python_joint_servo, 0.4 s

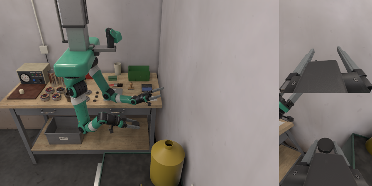R joints 34 -3 143 -136 90 149, 364 -243 110, 84 27 -47, 31 -95 0, 51. L joints -24 22 77 5 22 -13, 543 -29 232, 80 -31 52, -30 -95 -11, 80. Torso joints 336. Base. Camera 370 -1235 1002, 1 84 -54, 100 -1 1
right.servo_j([0.599, -0.057, 2.494, -2.368, 1.578, 2.604])
right.gripper.move(0.051)
left.servo_j([-0.411, 0.383, 1.343, 0.079, 0.390, -0.226])
left.gripper.move(0.080)
torso.move(0.336)
base.move(0.000, 0.000, 0.000)

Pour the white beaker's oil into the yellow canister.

right.gripper.move(0.041)
left.servo_j([-0.343, 0.454, 1.186, 0.303, 0.730, -0.426])
